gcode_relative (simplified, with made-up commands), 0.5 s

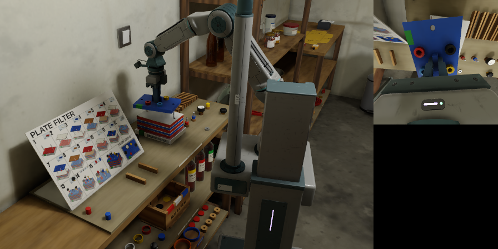R 221 521 210, 1 0 -100, 100 -9 1, 11. Base. Camera -1087 77 833, 85 20 -48, 23 -97 0

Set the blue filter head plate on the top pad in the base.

G91 G1 X33.8 Y2.6 Z-14.5 A0.0 B0.0 C-9.2 S0.0
